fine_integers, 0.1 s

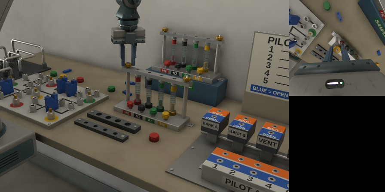R 524 -210 1020, 0 0 -100, 76 -65 0, 26. Base. Camera -357 -849 1369, 77 49 -40, 55 -84 3
52416,-20989,101991,28557,13064,-67,2583,0,0,0

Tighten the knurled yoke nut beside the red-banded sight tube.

52423,-20991,101882,30999,5094,-70,0,-3,-1,0
